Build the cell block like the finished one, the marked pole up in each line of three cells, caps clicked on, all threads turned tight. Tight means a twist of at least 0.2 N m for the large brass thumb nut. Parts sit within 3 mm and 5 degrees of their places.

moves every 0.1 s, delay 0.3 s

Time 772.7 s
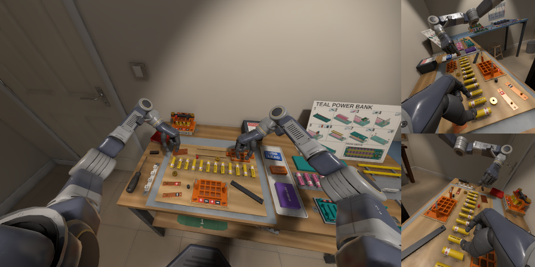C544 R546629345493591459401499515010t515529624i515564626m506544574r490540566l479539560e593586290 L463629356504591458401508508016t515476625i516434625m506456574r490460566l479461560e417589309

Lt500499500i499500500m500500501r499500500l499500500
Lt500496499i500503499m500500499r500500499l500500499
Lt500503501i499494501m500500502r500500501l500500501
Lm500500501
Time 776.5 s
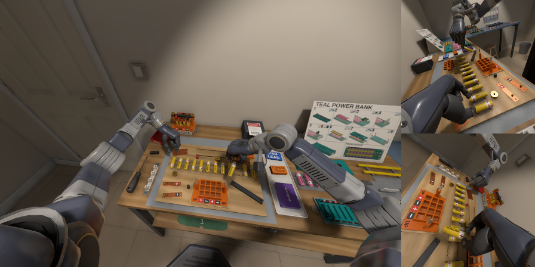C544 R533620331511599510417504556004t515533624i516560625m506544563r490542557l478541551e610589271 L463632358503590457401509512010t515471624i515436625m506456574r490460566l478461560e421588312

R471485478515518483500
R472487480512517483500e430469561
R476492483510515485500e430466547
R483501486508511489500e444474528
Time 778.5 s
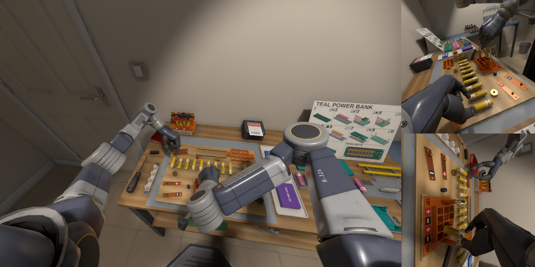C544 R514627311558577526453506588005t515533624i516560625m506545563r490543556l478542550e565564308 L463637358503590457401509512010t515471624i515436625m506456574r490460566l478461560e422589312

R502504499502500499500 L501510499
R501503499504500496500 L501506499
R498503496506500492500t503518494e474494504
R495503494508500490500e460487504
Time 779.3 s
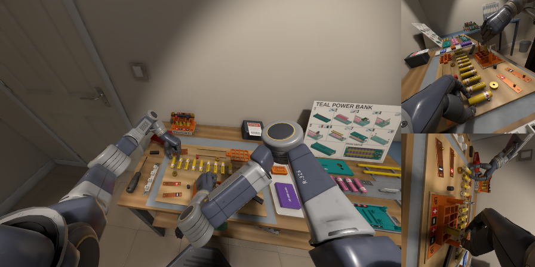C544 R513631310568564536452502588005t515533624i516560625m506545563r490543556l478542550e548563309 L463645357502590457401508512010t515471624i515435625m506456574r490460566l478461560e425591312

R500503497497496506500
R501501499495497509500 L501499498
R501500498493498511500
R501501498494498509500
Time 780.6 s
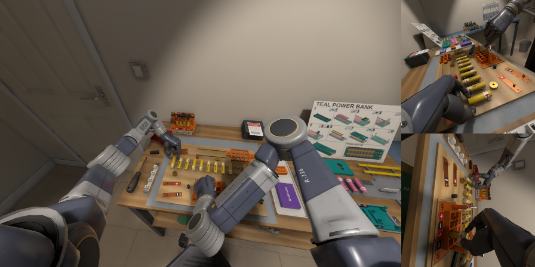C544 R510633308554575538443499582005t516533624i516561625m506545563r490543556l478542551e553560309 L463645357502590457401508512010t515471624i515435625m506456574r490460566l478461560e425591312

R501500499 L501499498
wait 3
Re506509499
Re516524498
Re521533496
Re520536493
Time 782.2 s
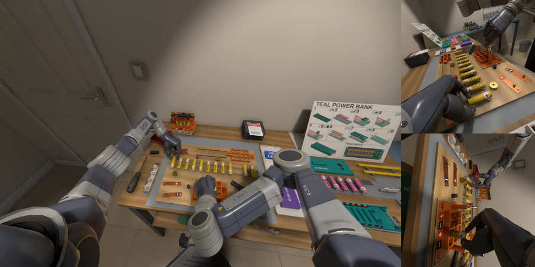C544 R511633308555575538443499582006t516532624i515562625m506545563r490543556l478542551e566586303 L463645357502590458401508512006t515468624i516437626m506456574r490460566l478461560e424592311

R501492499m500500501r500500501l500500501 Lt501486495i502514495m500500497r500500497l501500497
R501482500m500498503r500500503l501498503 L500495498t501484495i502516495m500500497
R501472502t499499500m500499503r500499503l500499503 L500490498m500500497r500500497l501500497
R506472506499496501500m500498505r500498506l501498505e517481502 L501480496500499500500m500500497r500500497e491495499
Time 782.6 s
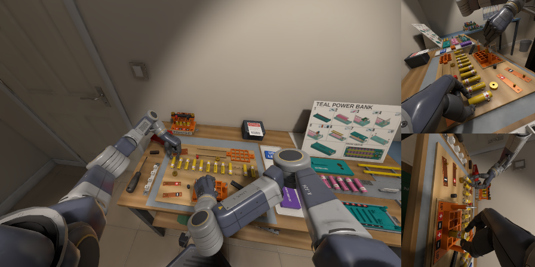C544 R511631308554575538443500582010t516530624i516564625m506545564r490543556l478542552e566585303 L463645357503591458401508512004t515466624i516439625m506456573r490460565l479461558e424592311

R514479510497491502500m500498505r500499504l500500503 L501471493501499500500t502484495m500500497r500500497l500500498e484496495
R520487513495486503500m500498504r500501503l500500502e560471486 L504470490505496501500m500500497r500500497l500500498e476503487
R524494515494483505500m500500502r500500502l500500502e572469472 L510474486509492502500
R526497515494483505500m500500502 L513477484511490502500i503515494m500500497r500499497l500499498
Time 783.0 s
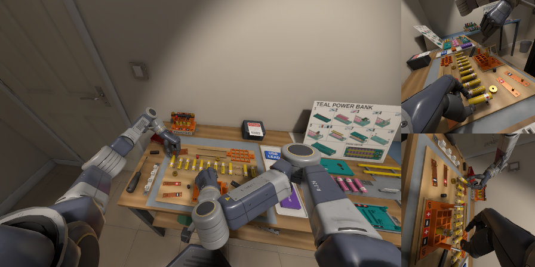C544 R513620311551576540438500578010t515529624i516565625m507542569r490541562l478540557e575578303 L463637356503591458401508511003t515466624i515439625m506456569r490460561l479461555e420591309

R527498515493481505500r500500502 L515478482514489502500
R529498515492479505500m500501502r500499502e565483434 L517479480516487503500m500500497l500499498
R529498514492478505500l501499501e550480436 L518480478517486503500
R525498510493481505500e530468452 L517483480515488503500m500499498r499499499l500499499e493507486
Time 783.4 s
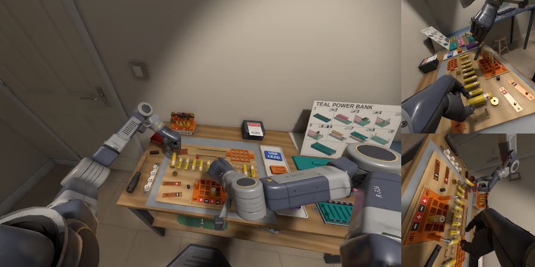C544 R523619318534583543419503558009t515529624i516565625m507542572r490541564l478540558e605565286 L468627350504597475400504497003t515466624i516439625m507456566r490460558l479460553e407597299

R521497507494484504500m500501501e515463468 L515486483512490504500
R519498506494485503500e509475476 L513489485511491504500
R519498505494485502500e508493480 L513490485510491503500t503484495r500498499
R520498501493484502500e507509483 L515490483510491504500
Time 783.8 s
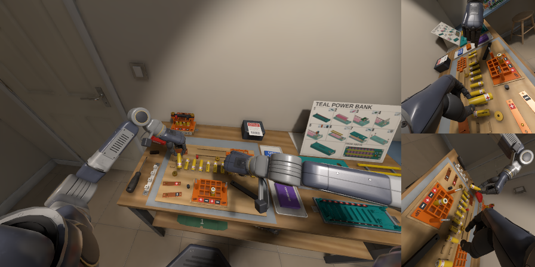C543 R534619323516590541405503532010t515529624i516565625m507543573r490540566l479539559e620553265 L475620344501600499402501479004t515466624i516440625m507455563r490459557l478459551e401602290

R521498498492481501500 L517489481511490506500
R523498498491478501500 L520489479513488508500
R526498500489476500500 L526489475515486511500
R530498502488473498500e493510520 L532490471517483513500
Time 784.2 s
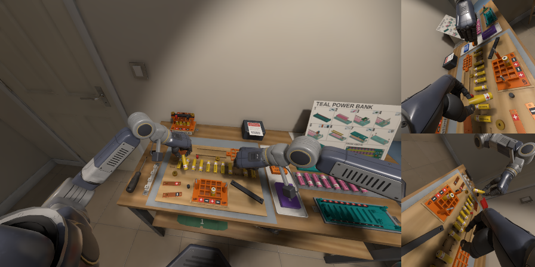C544 R543617324505594534400502508010t515529624i516565625m507543574r490540566l479539559e623555257 L481615337493599515406499465004t515466624i516440625m507455563r490457556l478459551e401602290

R532498506488471497500e489500530 L534491471517482514500e558461560
R532498509488471496500e484495537 L534493473516482514500e576450560
R530498510489473495500e481493538 L530497476514485512500e581458542
R526498509491477494500e479488536 L523505479510489508500e566463523
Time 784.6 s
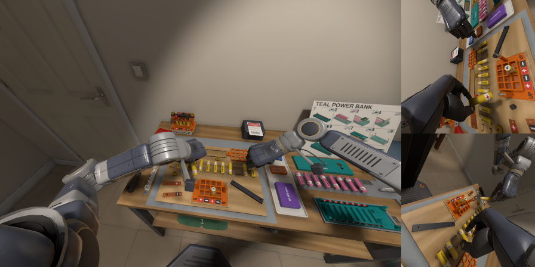C543 R556617325496598517405502468010t515529624i516565625m507543574r490540566l479539559e621561263 L493611326469589534418493443004t515466624i516440625m507455563r490457556l478459551e417591309

R519498506493482495500e481489529 L512514482506493505500e543462513
R511497504496488496500 L501522485503497502500e523470506
R505498502498493497500 L497525489e510484502
L497519493e505493500
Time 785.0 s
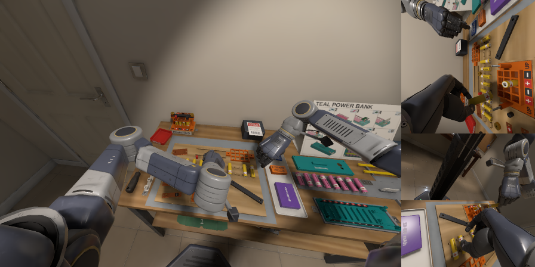C544 R568617329497600502422499437010t515529624i516565625m507543574r490540566l479539559e613557276 L502613317450577541431493428004t515466624i516440625m507455563r490457556l478459551e445573321

R500500500 L498510496t503484494i501514495e501498500
L499504497e499500500
Le499499500
hold
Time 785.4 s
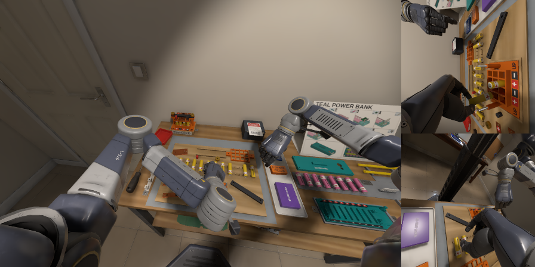C544 R570616330500600500426500433010t515529624i516565625m507543574r490540566l479539559e611556279 L502621314450576541431494428004t515466624i516440625m507455563r490457556l478459551e449568322

hold
hold
hold
R498499498 L498500500
R497499498
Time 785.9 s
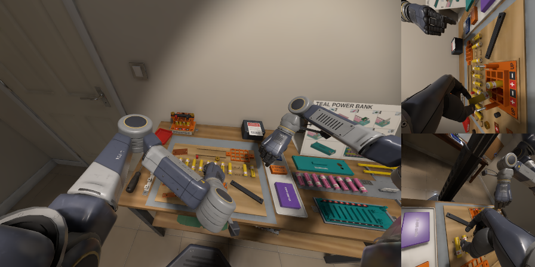C544 R570616330500600500426500433010t515529624i516565625m507543574r490540566l479539559e611556279 L502621314450576541431494428004t516466624i516439625m507455563r490457556l478459551e449568322

hold
hold
hold
L500507498498500502500e502495501
L501515496496501503500e505492501
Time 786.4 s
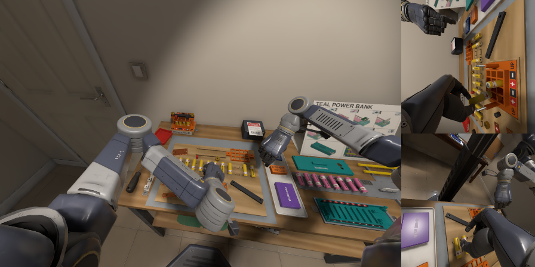C544 R569616329500600500426500433010t515529624i516565625m507543574r490540566l479539559e611556279 L502621314450576541431494428004t516466624i516439625m507455563r490457556l478459551e449568322

L502514495e505496501
L502509496499500500500
L501507497
L499506499
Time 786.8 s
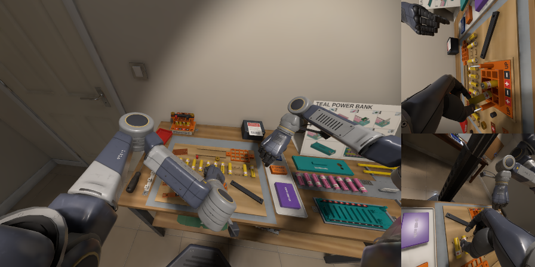C544 R569616329500600500426500433010t515529624i516565625m507543574r490540566l479539559e611556279 L502626313448576538431489429004t516466624i516439625m507455563r490457556l478459551e451566322

L498504500501501501500
L498503500503500502500
L501503497507500505500e522494499
L503503494510501507500e537487496
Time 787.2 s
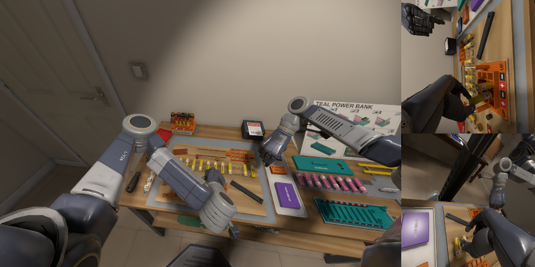C544 R569616329500600500426500433010t515529624i516565625m507543574r490540566l479539559e611556279 L502629313448576539431489429004t516466624i516439625m507455563r490457556l478459551e452568322

L505503492511502508500e541489493
L505503491511503507500t501484494e539491491
L503504492506505503500e524496492
L501504493501505499500e505498499
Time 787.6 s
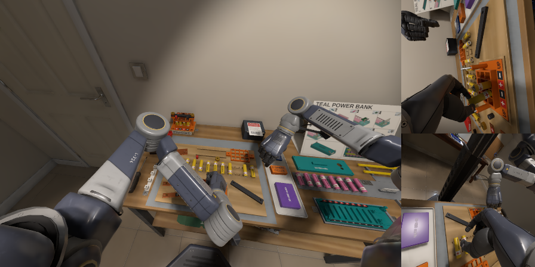C544 R569616329500600500426500433010t515529624i516565625m507543574r490540566l479539559e611556279 L504630311442565549430492429004t516466624i516439625m507455563r490457556l478459551e466565320

L499502496496503495500
L499501498493502493500
L499501499492502492500
L499500498492502492500
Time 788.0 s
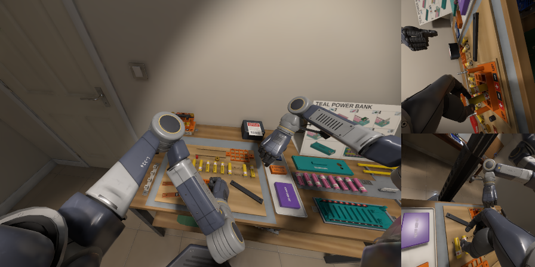C544 R569616329500600500426500433010t515529624i516565625m507543574r490540566l479539559e611556279 L505632309445563555426494433004t516465624i515439625m507455563r490457556l478459551e471563319

L499500498495501495500
L499500499498500498500
hold
hold
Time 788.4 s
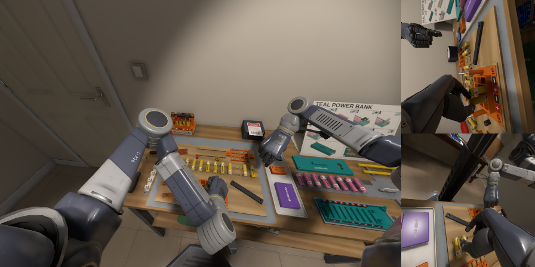C544 R569616329500600500426500433010t515529624i516565625m507543574r490540566l479539559e611556279 L506632308453574549424495435003t516465624i515439625m507455563r490457556l478459551e463562321

hold
Le493510501
Lt501486495i503516495e487519502
R499499499500499500500 Lt501490497i502510497e490517500
R498500499500496499500 L498500500t500498499i500503499
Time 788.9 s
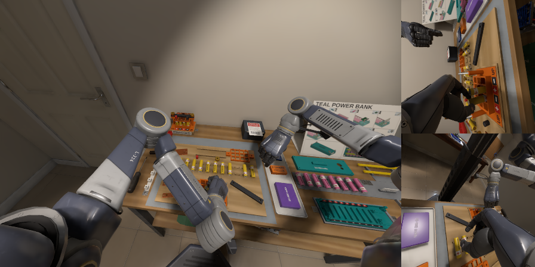C544 R569616329500600500426500433010t515529624i516565625m507543574r490540566l479539559e611557279 L505632308454574549424495435003t516465624i515439625m507455563r490457556l478459551e461564321

R498502499499492498500 Lt500501500i500499500
R497503499499487497500 L499500499t500502500i500498500
R496504499499481496500 L499498499
R495505499499476495500e481495520 L498494500t500501500
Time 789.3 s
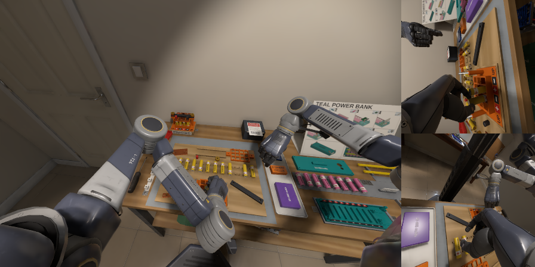C544 R569617329501600500429501430010t515529624i516565625m507543574r490540566l479539559e610557281 L505632308454574548424495435005t516466624i515438625m507455563r490457556l478459551e459568321

R494506499499472494500e478491521 L498487500
R494505499499470494500e477486520 L499476501e497481503
R495505498499470494500e478488517 L498470505499501499500t500502500m500501503r500502502l500501502e491468502
R495506498500471494500e482493513 L491475513497502498500t499503500m500502504r500501504l500501503e469469503
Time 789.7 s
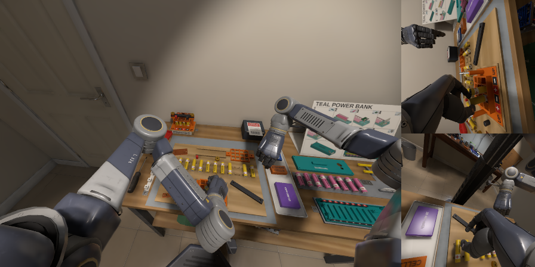C544 R568619329507600500455503411010t515529624i516565625m507543574r490540566l479539559e602554289 L505630309454574548424495435007t516468624i516436625m507455563r490457556l478459551e458566321

R495507498501471494500e485495511 L483483523495504496500m500501508r500503505l501503504e440482500
R494506498502471494500e487494508 L475491534492506494500t499502501i499499500r500501506l501501505
R494505498503472494500e490495506 L468496539490508492500
R495505498503472495500e493496504 L464497535489509491500m500500502r500499503l500499503
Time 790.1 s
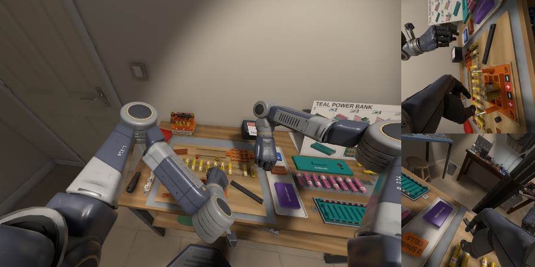C544 R566622329515599504500504400010t515529624i516565625m507543574r490540566l479539559e594550295 L503620313456577547422494437009t516470624i516436625m507457566r490459559l478460553e444555323

R496506497503473496500e494494503 L462496528489510491500m499500502r500500502l500500502
R497506496504472496500e495493502 L466496519490509492500m499500502r500500502
R498507496504471496500e497493500 L470497510491507493500m500500502e452496455
R498507497505471496500e499493499 L472498506491506494500e462503459
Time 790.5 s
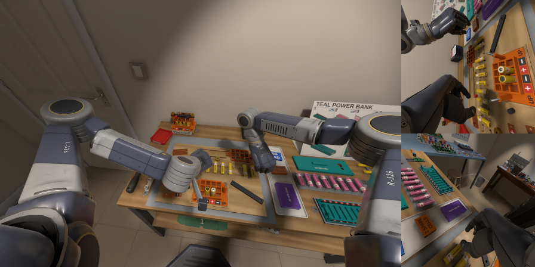C544 R565625329519597516543506410010t515529624i516565625m507543574r490540566l479539559e592547296 L490618328471588538415495448011t515471625i515435625m507457572r490459564l478461558e404548307

R498507498505471497500e501493497 L472498505490507494500e472497463
R499506498505475498500e503493496 L470498508490507495500e476502467
R499505498504479499500 L468497512490507495500e481523473
R499504498503480499500 L468497514489508495500e485539480
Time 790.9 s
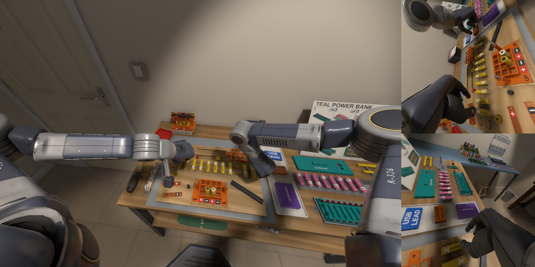C544 R564628329514594530579508439010t515529624i516565625m507543574r490540566l479539559e592544296 L477618333484595527409497459011t515471625i515435625m507457574r490460566l478461559e386546289

R499504498504481499500 L468498517488509495500
R499504498504482499500 L469499519488510495500
R500503499503486499500 L477498515490508496500
R501502499502491500500 L487498508494505498500
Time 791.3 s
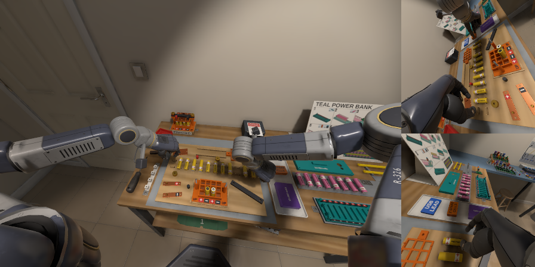C543 R563630329504592539595509469010t515529624i516565625m507543574r490540566l479539559e594541294 L463617339494599513405498469011t515471625i515435625m507457574r490460566l478461559e379559279

R501501498501496500500 L494499503
hold
L501499499500500500500
hold
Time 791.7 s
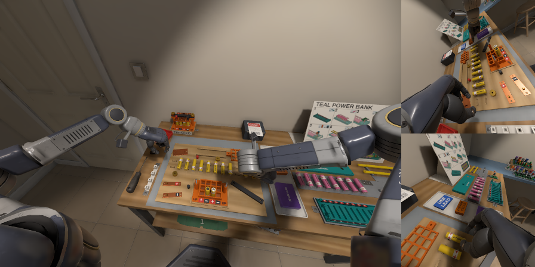C544 R562632329497590543599509488010t515529624i516565625m507543574r490540566l479539559e595540292 L454616345500600500402500479011t515471625i515435625m507457574r490460566l478461559e380564281

hold
hold
R501500499 L501500498
R502500499 L502500498
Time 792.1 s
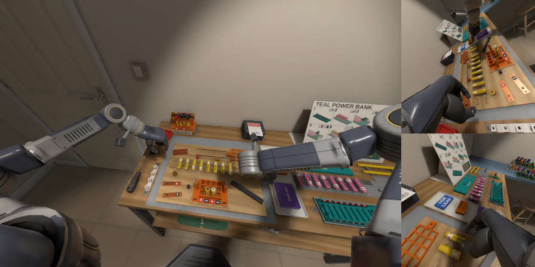C544 R562632329497590543599509488010t515529624i516565625m507543574r490540566l479539559e595541292 L454616345500600500402500479011t515471625i515435625m507457574r490460566l478461559e381564281

hold
hold
hold
R501503499
R501509499
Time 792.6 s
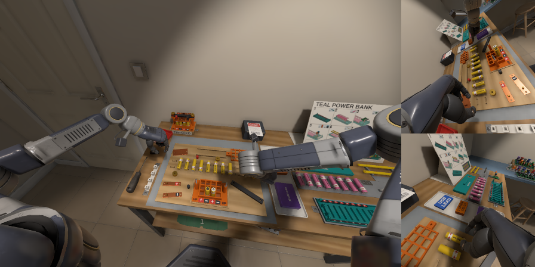C544 R562632329497590543599509488010t515529624i516565625m507543574r490540566l479539559e595541292 L454616345500600500402500479011t515471625i515435625m507457574r490460566l478461559e381564281

R501517498
R501523498500501500500
R500522499
R500518499
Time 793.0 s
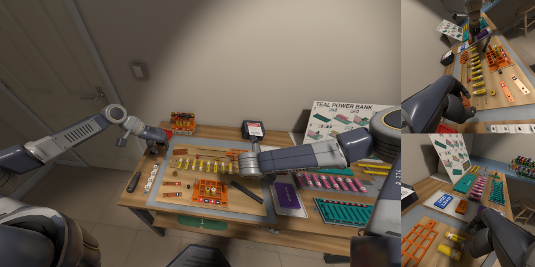C544 R563636329497590543599509488010t515529624i516565625m507543574r490540566l479539559e595544294 L454616345500600500402500479011t515471625i515435625m507457574r490460566l478461559e381564281

R501512498
R501508498
hold
hold
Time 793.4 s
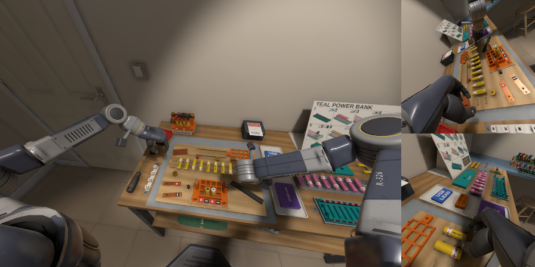C544 R563645328498590543599509487010t515529624i516565625m507543574r490540566l479539559e594550296 L454617345500600500402500479011t515471625i515435625m507457574r490460566l478461559e381564281

hold
Rt500504500i500495500
hold
Rt500504500i500495500
Rt500501500i500497499
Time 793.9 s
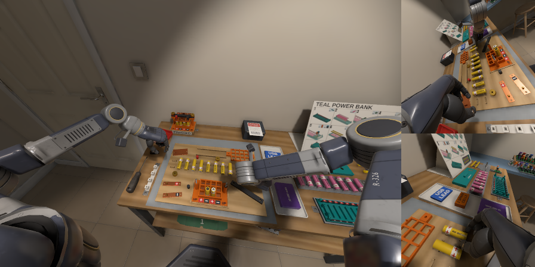C544 R563646328498590543599509487009t515529624i516563626m507543574r490540566l479539559e593551296 L454616345500600500402500479011t515471625i515435625m507457574r490460566l478461559e381564281

Rt500508498i501491497m500500498r500500498l500500499
Rt501514495i502485494m500500497r500500497l500500497
R500495500t502517494i503484494m500500497l501500497
R500488500t502517494m500500497r500500497
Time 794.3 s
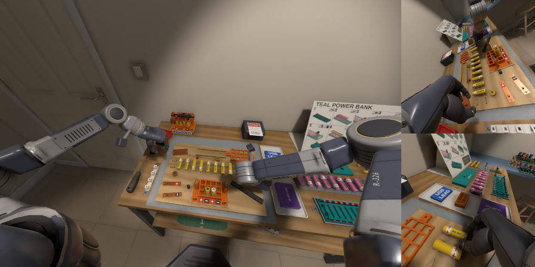C544 R563646328498590543599509487006t515531624i516560625m507544574r490540565l479539559e593551296 L454616345500600500402500479011t515471625i515435625m507457574r490460566l478461559e381564281

R500478502500501500500m500500497r500500497l501501498
R499471503499502500500m500500497l500500498
R493475502498509502500i502484494m500500497r500500497l500500498e495486500
R485483500496516503500m500500497l500500498
